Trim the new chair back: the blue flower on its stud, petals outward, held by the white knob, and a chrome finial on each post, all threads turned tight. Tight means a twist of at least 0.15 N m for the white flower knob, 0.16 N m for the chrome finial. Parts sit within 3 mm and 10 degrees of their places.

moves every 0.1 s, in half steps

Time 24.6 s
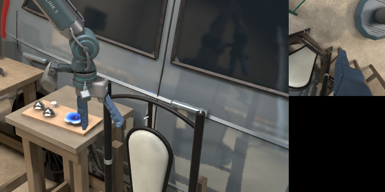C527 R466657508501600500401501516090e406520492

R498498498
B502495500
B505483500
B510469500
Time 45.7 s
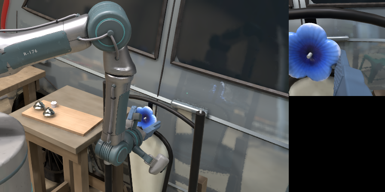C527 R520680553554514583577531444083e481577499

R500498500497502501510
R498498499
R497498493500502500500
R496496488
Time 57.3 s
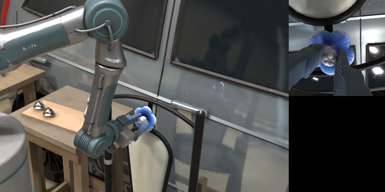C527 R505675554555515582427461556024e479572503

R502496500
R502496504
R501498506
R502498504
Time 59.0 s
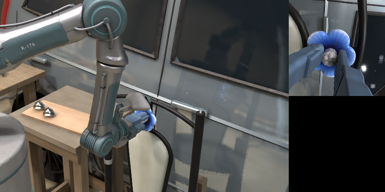C527 R509673554555514583533406494024e479570501

R508506495564518598500
R507508496563518598500
R505508497564518597500
R504510498563518598500
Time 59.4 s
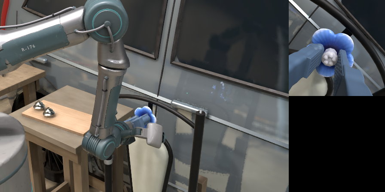C527 R511675553555514583578455456024e480572500

R500510500563518599500
R498510501562518599500
R497510503563518599500
R495510504563518599500
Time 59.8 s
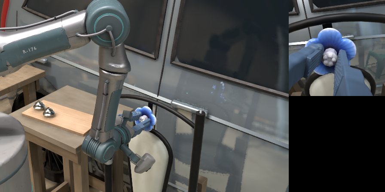C527 R510678552555513583568550447024e481575500

R493508506562518600500
R492506506563518598500
R491504507562518599500
R490500507563518600500
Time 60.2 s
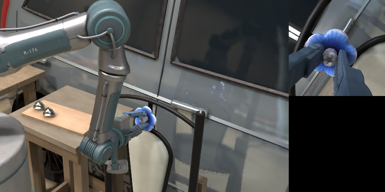C527 R509679553555514582505598481024e481576502

R490498508563518598500
R490496508564516599500
R492492508565516598500
R494490508564518598500
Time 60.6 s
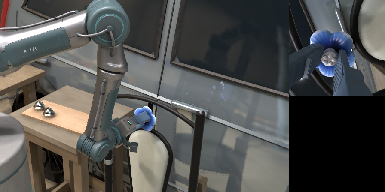C527 R507679555555514582438573529024e480576504

R496490506564518598500
R497488506560516591500
R499492504539510556500
R500496503515504519500
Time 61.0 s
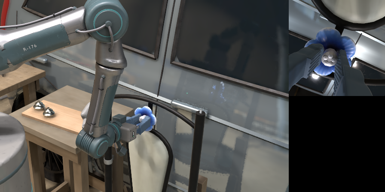C527 R506677556555515582417511554024e479573505

hold
hold
R500500500500500500514
hold
hold
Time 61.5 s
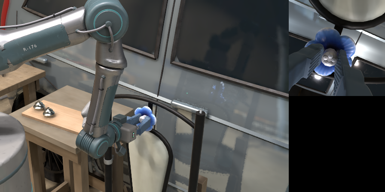C527 R506677556555515582417507555024e479573505

hold
R500496500499500496500
R494498499489496481500
R490502498474492461500
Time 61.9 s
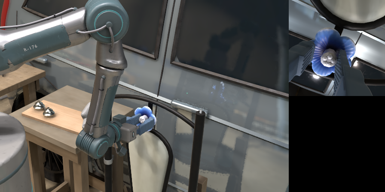C527 R506677556555514582417514553038e479574505

R493508496457488437500
R499510494446486417500
R504508493440484410500
R508506491438484407500
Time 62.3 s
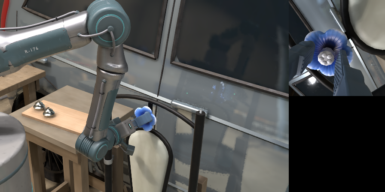C527 R506679555555514582438573529038e480576504

R509504488439484407500
R510502488438482408500
R510498490438482407500
R510494492438484407500
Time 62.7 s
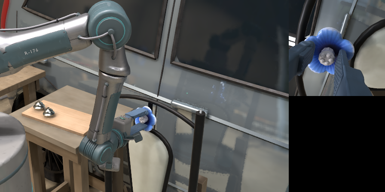C527 R508680553555514583502598482038e481577501

R510492492439484407500
R510488493439484407500
R507486493438484406500
R505484497438484407500
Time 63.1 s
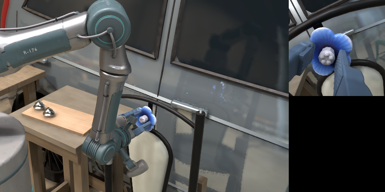C527 R511679552555514582565555447038e481575499

R503482499440484408500
R500482500438484408500
R499482501440484407500
R497482502438482406500
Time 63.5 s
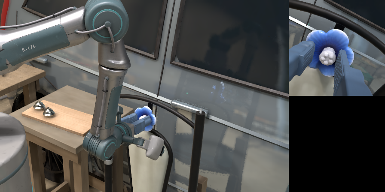C527 R511676552555515582583485447038e479572499

R493484504439482408500
R490486505440484408500
R487488507441484406500
R486490507439482407500
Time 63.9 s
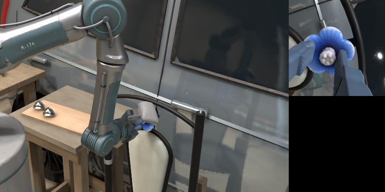C527 R510673553555515582544411486038e478569501

R487494507439482407500
R486496508442484411500
R488502503459488434500
R494506499475492463462
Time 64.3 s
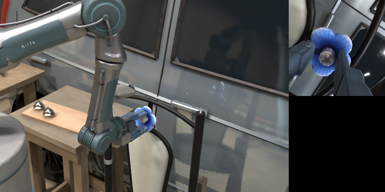C527 R507673555555514582483405528038e478569503

R497504497489496484500
hold
R498498499500500500500
hold
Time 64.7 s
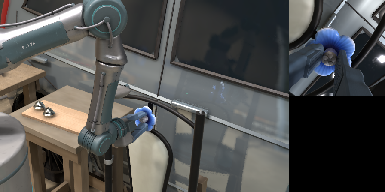C527 R508674555555514582476408532024e478570503

hold
hold
hold
R502496496524508539500
R505496494551514577500
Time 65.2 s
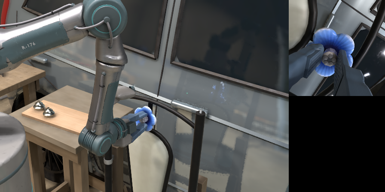C527 R508673555555514582496402519024e478570503

R508498493560516591500
R508500492559518590500
R506502492558518591500
R505504493559518591500
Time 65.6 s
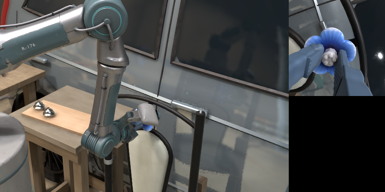C527 R510674553555514583552417479024e479571501

R504506493560518593500
R501508494558516592500
R500510496559516591500
R497510496557516591500
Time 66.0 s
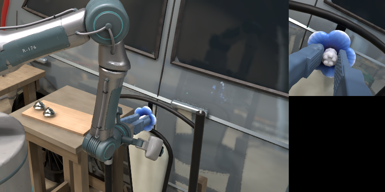C527 R511676552555513583584496445024e480573500

R495510498559516592500
R494510499559516591500
R492508501558516593500
R490508502559516593500
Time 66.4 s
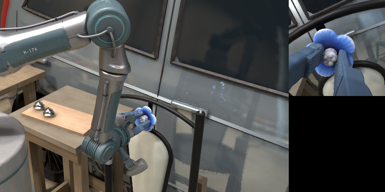C527 R510678553555513582552571453024e481575500

R489506503558516591500
R487504504556516592500
R488502505557516593500
R488498506558516591500
